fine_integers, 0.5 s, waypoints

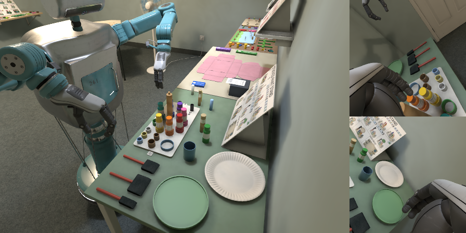R 485 -333 1074, 0 0 -100, 92 38 0, 41, tips 15 19 124, 21 75 126, 4 75 125. L 416 113 988, 1 1 -100, -35 94 1, 44, tips 15 -18 124, 21 -76 125, 4 -77 126. Base. Camera 854 -592 1419, -37 71 -61, 89 45 -1
48498,-33306,107369,17424,26138,-66,4069,1503,1892,12444,2110,7470,12585,445,7450,12527,41577,11316,98778,-5567,30753,159,4351,1496,-1760,12444,2133,-7564,12526,353,-7658,12560,0,0,0

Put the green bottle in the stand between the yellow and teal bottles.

48532,-33304,107403,17424,26136,-71,4093,1509,1899,12445,2106,7475,12582,449,7444,12525,51344,9436,97444,-7979,30346,153,4409,1505,-1798,12444,2129,-7632,12521,359,-7621,12552,32,0,-1
